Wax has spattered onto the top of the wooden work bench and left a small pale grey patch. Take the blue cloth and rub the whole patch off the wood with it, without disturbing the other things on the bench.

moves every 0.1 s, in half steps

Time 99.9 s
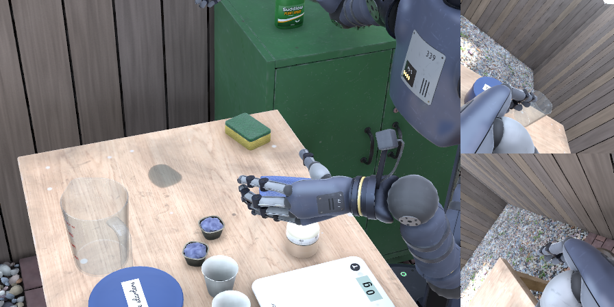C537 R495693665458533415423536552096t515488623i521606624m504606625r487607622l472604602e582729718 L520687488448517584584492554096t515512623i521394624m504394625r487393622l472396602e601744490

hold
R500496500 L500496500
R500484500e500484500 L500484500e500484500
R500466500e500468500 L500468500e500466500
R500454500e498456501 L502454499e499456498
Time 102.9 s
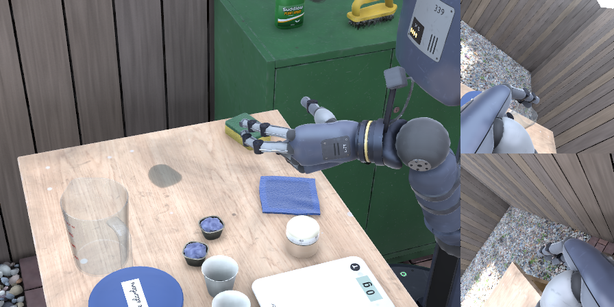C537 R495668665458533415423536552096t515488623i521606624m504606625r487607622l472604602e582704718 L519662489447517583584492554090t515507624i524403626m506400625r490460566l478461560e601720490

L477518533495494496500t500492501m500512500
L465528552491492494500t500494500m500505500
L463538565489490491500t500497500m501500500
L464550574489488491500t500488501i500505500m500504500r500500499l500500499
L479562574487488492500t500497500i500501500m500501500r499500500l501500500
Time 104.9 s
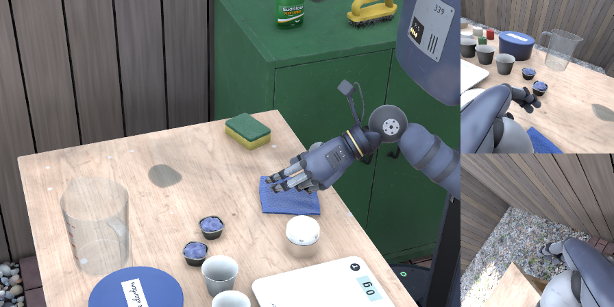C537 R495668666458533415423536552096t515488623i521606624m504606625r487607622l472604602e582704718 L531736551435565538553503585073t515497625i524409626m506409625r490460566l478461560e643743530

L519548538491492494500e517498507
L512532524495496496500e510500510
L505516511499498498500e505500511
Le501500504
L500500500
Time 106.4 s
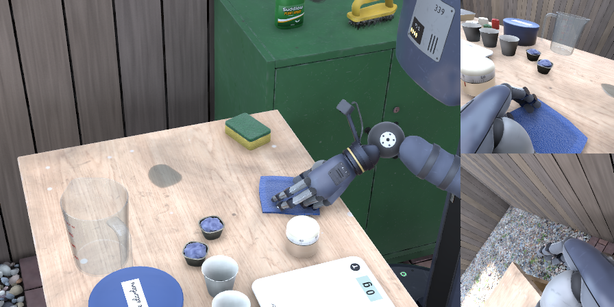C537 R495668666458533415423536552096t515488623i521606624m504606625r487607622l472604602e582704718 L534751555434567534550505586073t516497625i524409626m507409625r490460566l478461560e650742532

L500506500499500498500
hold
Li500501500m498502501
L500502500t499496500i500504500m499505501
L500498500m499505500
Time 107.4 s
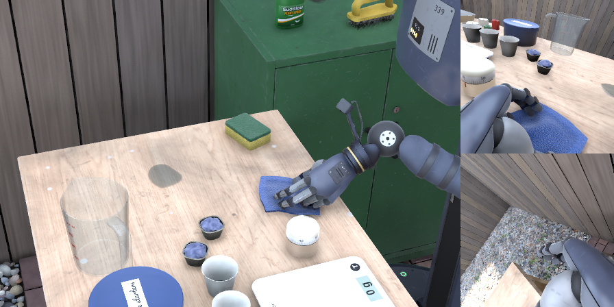C537 R495668666458533415423536552096t515488623i521606624m504606625r487607622l472604602e582704718 L534751555435568533550506586060t515491625i524417626m507416625r490460566l478461560e650742531

Lt500497500i500505500m499505500
Lt500496500i500505500m500505500
Li500505500m500505500
Lt499496500i500505500m500505500
Lt499496500i500505500m499505500
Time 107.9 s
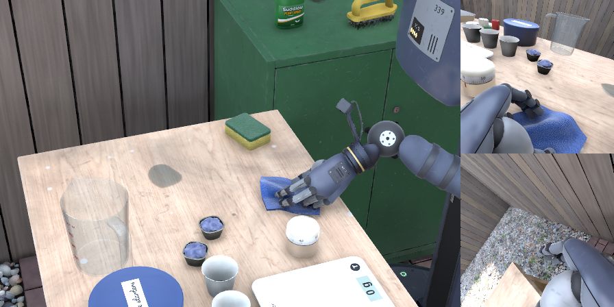C537 R495668666458533415423536552096t515488623i521606624m504606625r487607622l472604602e582704718 L534751555435568533550506586050t515487625i524424626m507421625r490460566l478461560e650742531

Lt500496500i500506500m499505500
Lt500495500i500506500m499505500
Lt500495500i500506500m499505500
Lt500495500i500506500m499505500
Lt500495500i500506500m500506500
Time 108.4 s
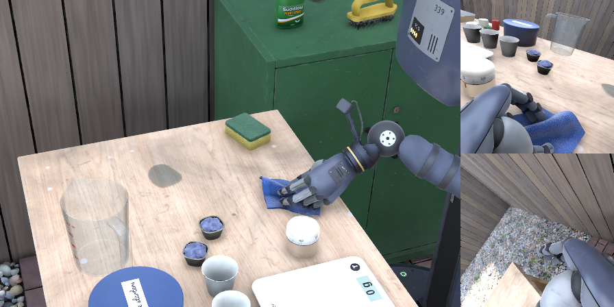C537 R495668666458533415423536552096t515488623i521606624m504606625r487607622l472604602e582704718 L534751555435568533550506586037t515481625i524433626m507425626r490460566l478461560e650742531

Lt500495500i500506500
Lt500495500i500506500m500506500
Lt500494500i500506500m499506500
Lt500494500i500506500m499506500
Lt500494500i500506500m499506500
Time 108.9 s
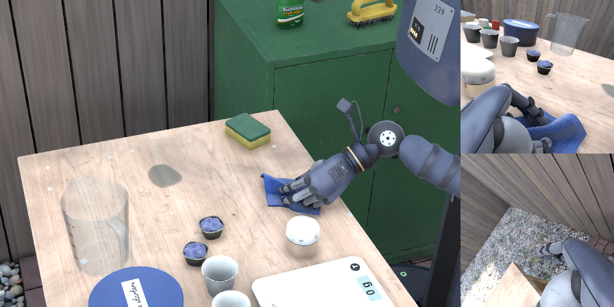C537 R495668666458533415423536552096t515488623i521606624m504606625r487607622l472604602e582704718 L534751555435568533550506586020t515472625i524443626m507432626r490460566l478461560e650742531

Lt500494500i500506500m499506500
Lt500494499i500506499m499507499
Lt499494499i500507499m500507499
Lt499494500i500506499m500507500
Lm500506500
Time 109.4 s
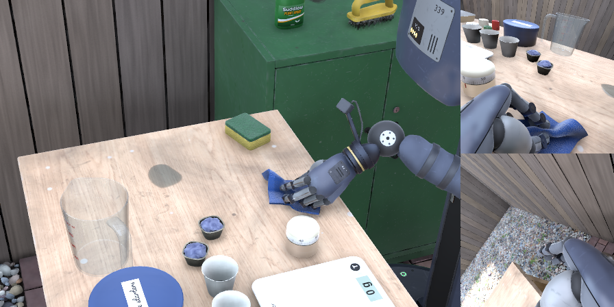C537 R495668666458533415423536552096t515488623i521606624m504606625r487607622l472604602e582704718 L534751555435568533550506586007t515466625i525450626m507439626r490460566l478461560e650742531

Lt500495500m499506500
Lt500492499m499507499
Lt501491499m499507499
Lt501495499m500502499
Lt501489497i497507498m499505498r500500499l501500499
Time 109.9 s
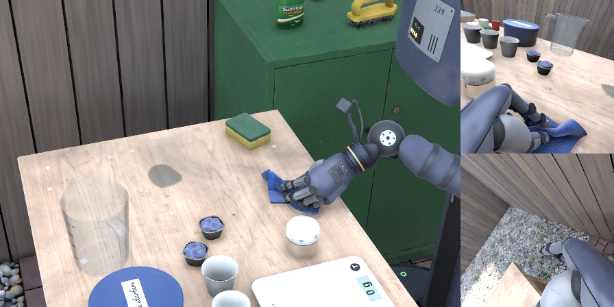C537 R495668666458533415423536552096t515488623i521606624m504606625r487607622l472604602e582704718 L534751555435568533550506586003t515464626i526449626m507443626r490460566l478461560e650742531

L500496503t502484495i496509497m499508497r500500497l501500497
L497484502t502480493i496511496m499509496
L491464504r500500497
L486446508501502502500r500500497l501500497e462506495
L470446516501504502500r500500497e432506477
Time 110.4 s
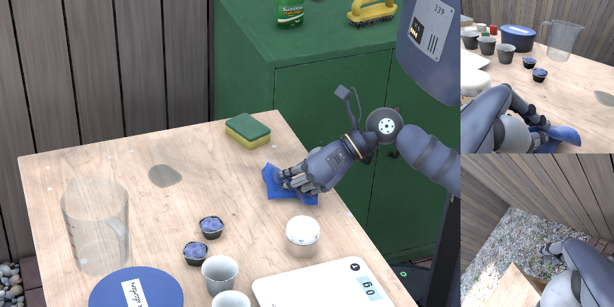C537 R495668666458533415423536552096t515488623i521606624m504606625r487607622l472604602e582704718 L531742557435568534551506586000t514464626i526451625m506446625r490460562l479461556e645743532

L449458524r500500497e403506471
L427476535500504503500r500500497l500500498e386500471
L412490543l500500498e378488469
L409498545500504503500r500499497l500500498e388484491
L409500545501504502500l500499498e407486522
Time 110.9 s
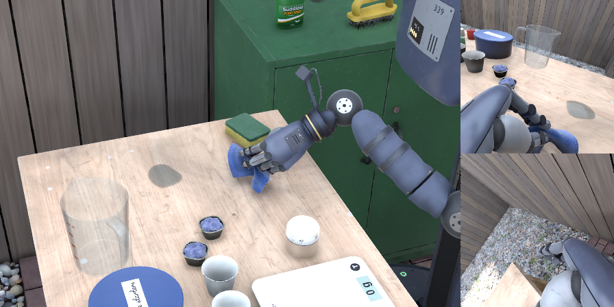C537 R495668665458533416423536553096t515488623i521606624m504606625r487607622l472604602e582704718 L510738567435566536553507584000t514464626i526451625m506446625r491460558l479461553e616742526

L409500545501504502500e419486538
L409498548500504503500r499499499e422482543
L409500548500504503500r499499499l500499499e425476543
L408500546501506502500e417466525
L409502545501506502500r500499499e406450503
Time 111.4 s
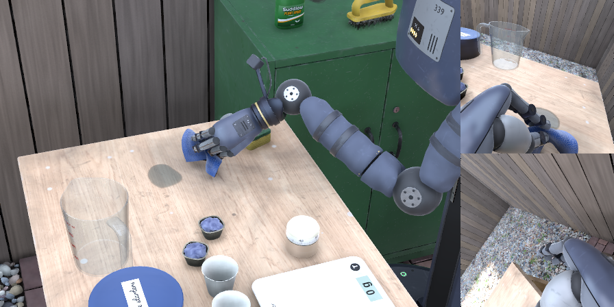C537 R495668666458533416423536553096t515488623i521606624m504606625r487607622l472604602e582704718 L485738581435565539557508582000t514464626i526451625m506446625r490458557l478459551e593736535

L411506544500504503500r500498499l500499500e403438495
L419510541e414436500
L429516535501504502500e427442508
L447516525e449454511
L466512517e469470512
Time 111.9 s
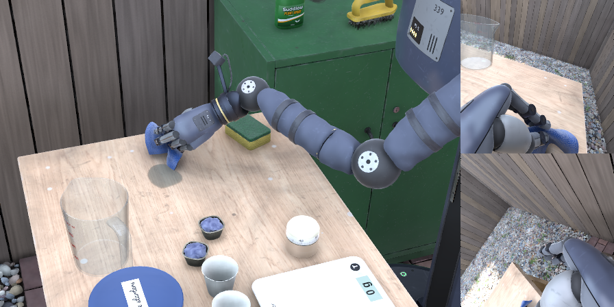C537 R495668666458533416423536553096t515488623i521606624m504606625r487607622l472604602e582704719 L465741590435564540558509581000t514464626i526451625m506446625r490457556l478458551e572720537

L484506509e485484506
hold
hold
hold
hold
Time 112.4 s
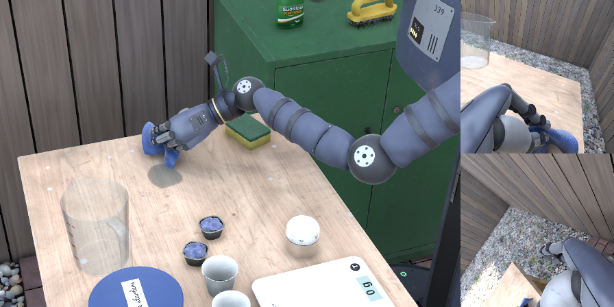C537 R495668666458533415423536552096t515488623i521606624m504606625r487607622l472604602e582704718 L464741591435564541559508581000t514464626i526451625m506446625r490457556l478458551e570718538

hold
L500512500
L500522500e498496497
L500534500e493492493
L499538498e493490493
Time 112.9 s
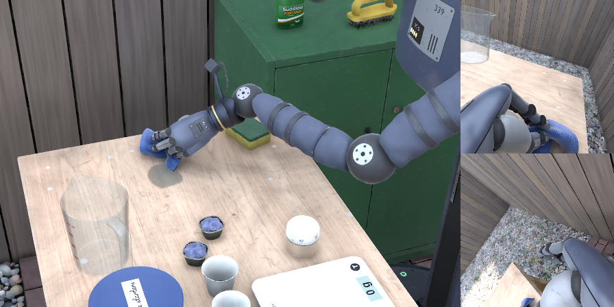C537 R495668666458533415423536552096t515488623i521606624m504606625r487607622l472604602e582704718 L464747591435564541559508581000t514464626i526451625m506446625r490457556l478458551e569718537

L500534500e495492496
L499522498e495492496
L494512487e489486488
L482508471e482476478
L463508448e479470473
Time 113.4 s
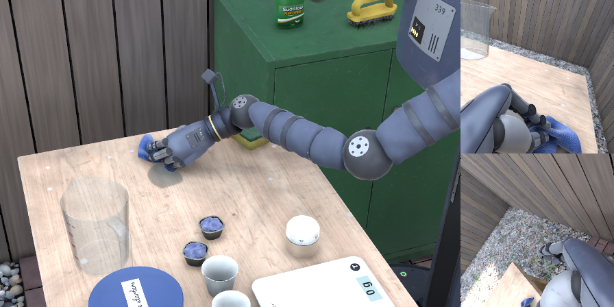C537 R496668666458533415423536552096t515488623i521606624m504606625r487607622l472604602e583704718 L462750588435564541559509580000t514464626i526451625m506446625r490457556l478458551e567714534

L450506430e483472476
L446506421e486476480
L450506423e488480486
L467506433e494488482
L487506450e501496477
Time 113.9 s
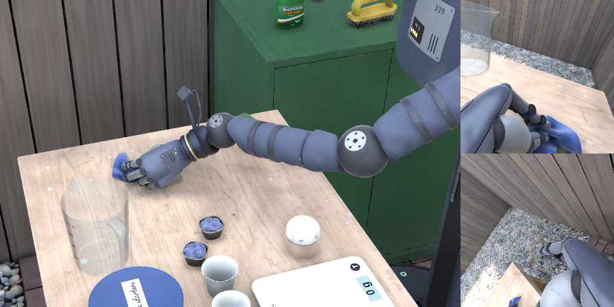C537 R496668666458533415423536552096t515488623i521606624m504606625r487607622l472604602e583704718 L450750570435564541559508580000t514464626i526451625m506446625r490457556l478458551e563708529

L511506477e510506476
L531506505e515514480
L545506539e517522493
L552506563m499507497e514524510
L554506577e514524520
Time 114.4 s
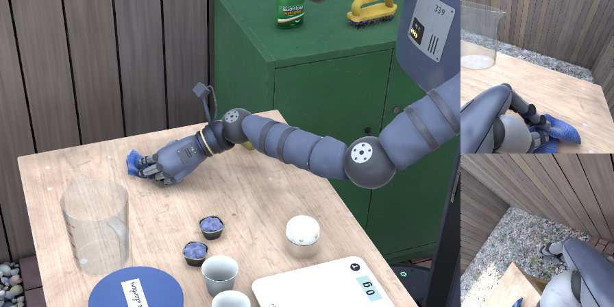C537 R496667665458533415423536552096t515488623i521606624m504606625r487607622l472604602e582704718 L460750577435564541559509581000t514463625i526451625m506446625r490457556l478458551e566711526

R498500501 L553506575e512522524
L549508556e512520514
L542506529
L524506495
L501506467
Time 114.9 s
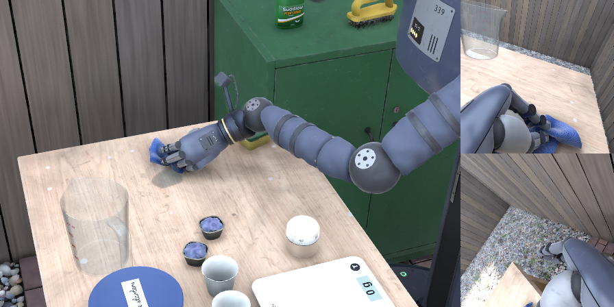C537 R495668666458533415423536552096t515488623i521606624m504606625r487607622l472604602e582704719 L469750585435564541559509580000t514464625i526451625m506446625r490457556l478458551e569715527

L476508441
L454506425e495482472
L445506419e490476475
L446508421e491478480
L464506432e497486478
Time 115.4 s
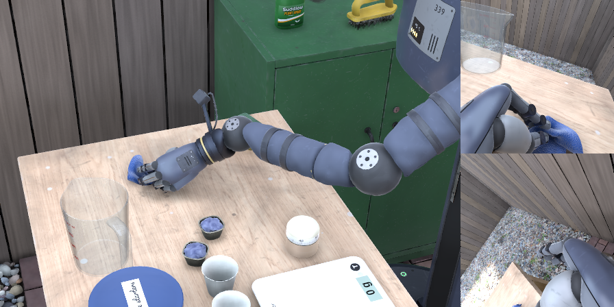C537 R495668666458533415423536552096t515488623i521606624m504606625r487607622l472604602e582704719 L458750567435564541559508580000t514464626i526451625m506447625r490457556l478458551e567711520

L487506448e504494475
R500500500 L513506476e512504479
L531506505e517512486
L546508541e514520500
R500500500 L554508565e512524514
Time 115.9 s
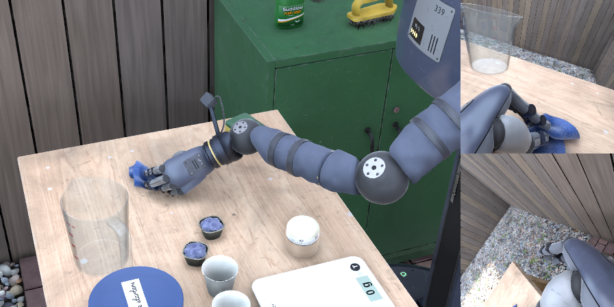C537 R496668665458533415423536552096t515488623i521606624m504606625r487607622l472604602e582704718 L464750567434564541559509581000t514463625i526451625m506446625r490457556l478458551e570712516

L557506580e512524524
L556506578e511524529
L551508557e513522518
L542506529e512516504
L524506495
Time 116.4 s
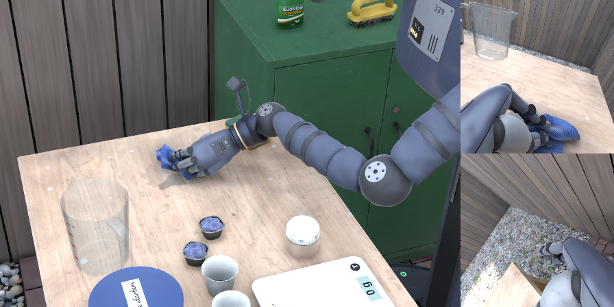C537 R495668666458533415423536552096t515488623i521606624m504606625r487607622l472604602e582704718 L476750581435564541559509581000t514463625i526451625m506446625r490457556l478458551e573717520

L502508469
L477508443
L456506424e497480468
L444506417e491474470
L445508419e493478476
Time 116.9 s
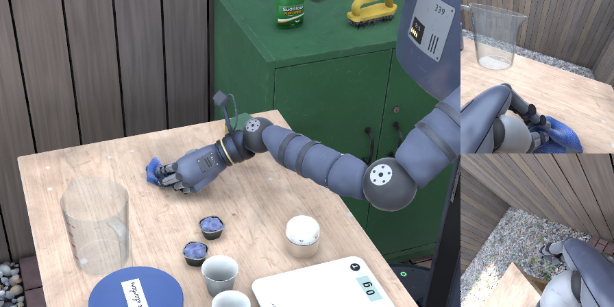C537 R496668665458533415423536552096t515488623i521606624m504606625r487607622l472604602e582704719 L467750565435564541559508580000t514464626i526451625m506447625r490457556l478458551e573714513

L464506432e499486478
L487506448e507492475
L510506473e513502481
L530508501e516510488
L545508536e516518501
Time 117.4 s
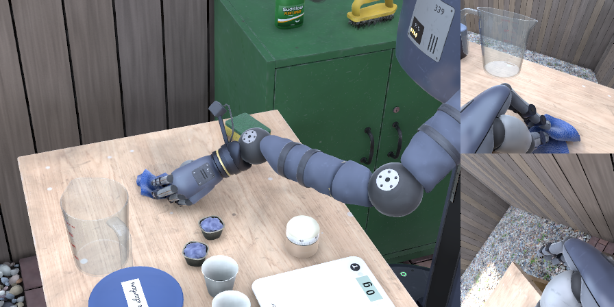C537 R495668665458533415423536552096t515488623i521606624m504606625r487607622l472604602e582704718 L468750558435564541559509581000t514464625i526452625m506446625r490457556l478458551e574712508

L552506563e512524516
L554506577e509526526
L552504576e506522530
L540504560e506518525
L528504539e503514518
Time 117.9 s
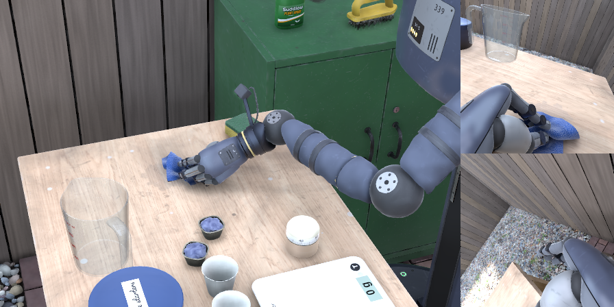C537 R495668666458533415423536552096t515488623i521606624m504606625r487607622l472604602e582704718 L480751574435564540559509581000t514464625i526452625m506446625r490457556l478458551e577718513

L515504521e501508509
hold
hold
L502504503
hold
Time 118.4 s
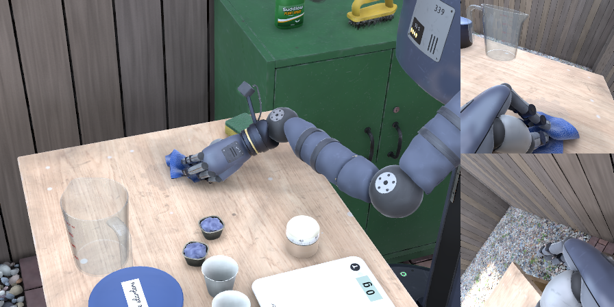C537 R495668665458533416423536553096t515488623i521606624m504606625r487607622l472604602e582704719 L481751576435564541559509581000t514464625i526452625m506446625r490457556l478458551e577718514

L506494501
L513482498
L521460492500498500500
L532442487499496498500e504488475
L552444480500496497500e512490465
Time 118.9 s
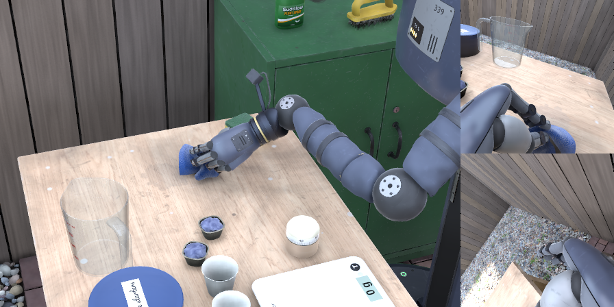C537 R495668666458533415423536552096t515488623i521606624m504606625r487607622l472604602e582704719 L487741574435565539557508582000t514464625i526452625m506446625r490457556l478458551e578717510

L571460472500496497500e528498456
L584478467500496497500e541506454
L592490464500496497500e550508452
L597498463500496497500e555510453
L598500462500496497500e559508456
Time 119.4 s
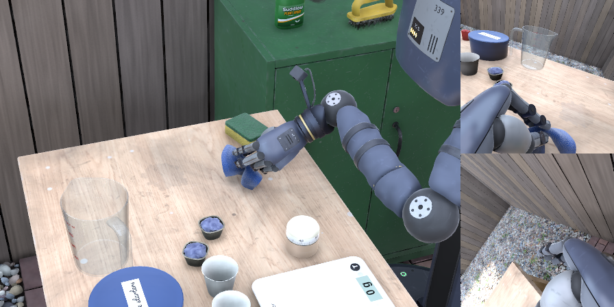C537 R495668665458533415423536552096t515488623i521606624m504606625r487607622l472604602e582704718 L509737566435566537555507584000t514464625i526452625m506446625r490457556l478458551e589718498

L595500462500496497500e560504457
L589502464499496498500e560502460
L577514470499496498500e554502469
L558528478500496497500
L537542486
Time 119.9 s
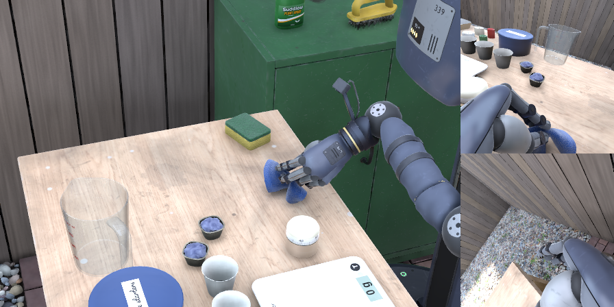C537 R495668665458533415423536552096t515488623i521606624m504606625r487607622l472604602e582704719 L531741556435567535551505586000t514464625i526452625m506446625r490457556l478458551e604719488

L520550493499498498500
L510544497499498498500
L506532498e508504501
L503516498e502498499
hold
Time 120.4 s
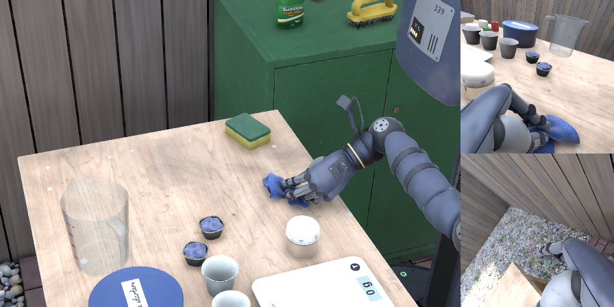C537 R495668666458533415423536552096t515488623i521606624m504606625r487607622l472604602e582704718 L534749555435568534551506586000t514464625i526452625m506446625r490457556l478458551e608721488

hold
hold
Lt502485495i497504498m500503498r500500501
L502500499t501504499i500487502m501487501r500501502l500500502
L502498499t501526500i501468502m501473501r500501505l501503505
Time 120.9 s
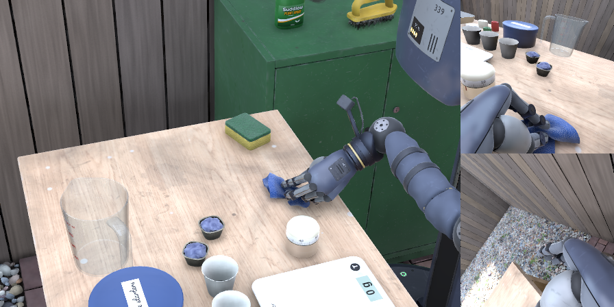C537 R495668666458533415423536552096t515488623i521606624m504606625r487607622l472604602e582704718 L534749555435568534551506586005t513465625i525448626m506441625r490457557l478458552e609721487

L502498499t502533499i500460500m500470501r500502505l501502504
L502498499t501530499i499468498m500472499l500501503
L502496499i498482497m500485499r500500502l500500502
L502496499t500505499m500493499r500500502
L502496499t500501500i499498500m500499500r500500502l500500502
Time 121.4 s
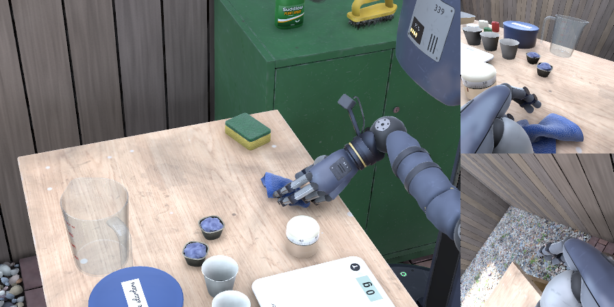C537 R495668665458533415423536552096t515488623i521606624m504606625r487607622l472604602e582704718 L534748555435568534551505586073t515497624i524409625m507409625r490459563l478460557e609721487

L503496498r500500502
L505494497r500500502l500500502
L509486496
L513474494l501500501
L512462489500498500500r500501501
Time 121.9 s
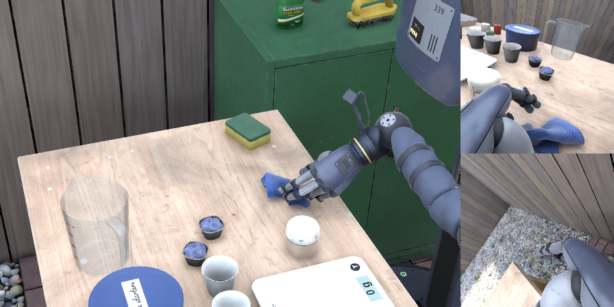C537 R495668665458533415423536552096t515488623i521606624m504606625r487607622l472604602e582704718 L537744554435568534550505586073t515497624i523409626m507409625r490459565l478460559e610720486

L507452490l501501501e491484487
L495442493r500501501e476482490
L482434496e466484497
L473432500e461486503
L470436502e459488507
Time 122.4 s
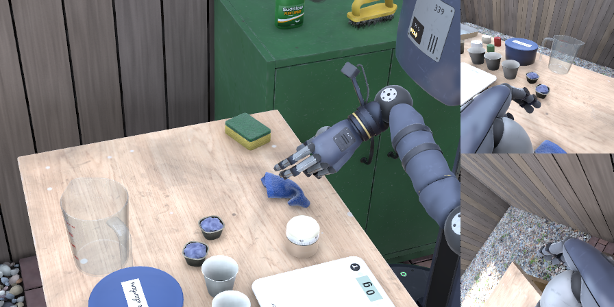C537 R495668665458533416423536553096t515488623i521606624m504606625r487607622l472604602e582704718 L533727552435568534550505586073t515497624i523409626m507409625r490460566l479461560e603716485

L477454502e466488507
L487472502
L493486500
hold
hold
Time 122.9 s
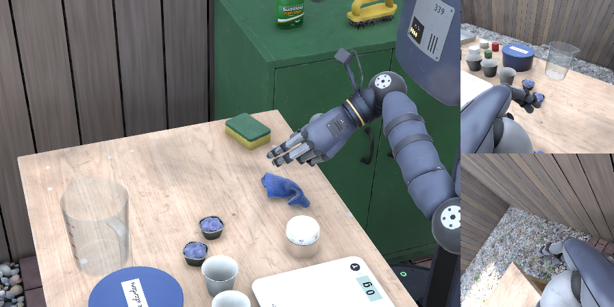C537 R495668665458533415423536552096t515488623i521606624m504606625r487607622l472604602e582704718 L530722553435568533550505586073t515497624i523409626m507409625r490460566l479461560e598714486

hold
hold
hold
hold
hold
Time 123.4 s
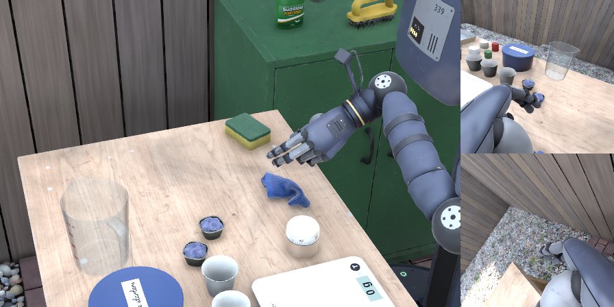C537 R495668665458533415423536552096t515488623i521606624m504606625r487607622l472604602e582704718 L530722553435568533550505586073t515497624i523409626m507409625r490460566l479461560e598714486

hold
hold
hold
hold
hold
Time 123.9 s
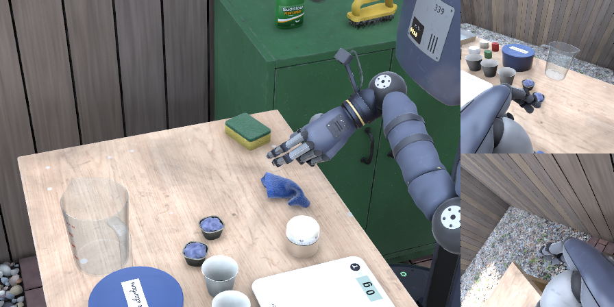C537 R495668665458533415423536552096t515488623i521606624m504606625r487607622l472604602e582704718 L530722553435568533550505586073t515497624i523409626m507409625r490460566l479461560e598714486

hold
hold
hold
hold
hold
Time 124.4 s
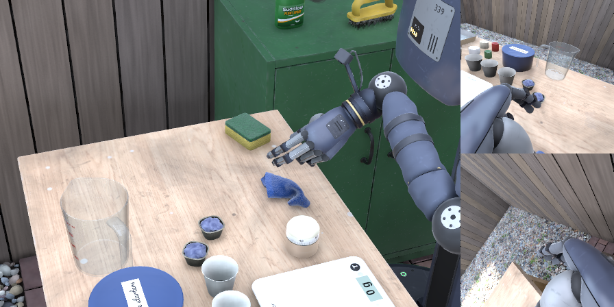C537 R495668665458533415423536552096t515488623i521606624m504606625r487607622l472604602e582704718 L530722553435568533550505586073t515497624i523409626m507409625r490460566l479461560e598714486

done
